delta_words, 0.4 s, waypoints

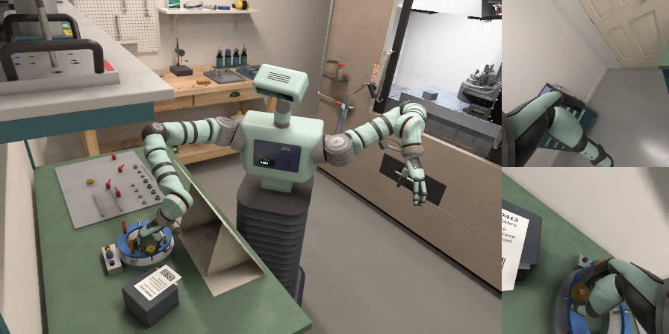R -288 806 832, 0 100 0, -100 0 -9, 26, tips 11 19 104, 20 58 106, 5 59 105. L 515 578 876, 0 100 0, -19 0 98, 81, tips 13 10 103, 18 -89 104, 3 -90 105. Base. Camera 882, 2 50 87, 100 -5 0

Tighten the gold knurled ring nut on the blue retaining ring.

R away 1 ccw 32 open 11t501495500i500506500m500506500 L away 1 tipaway 0 B500500500
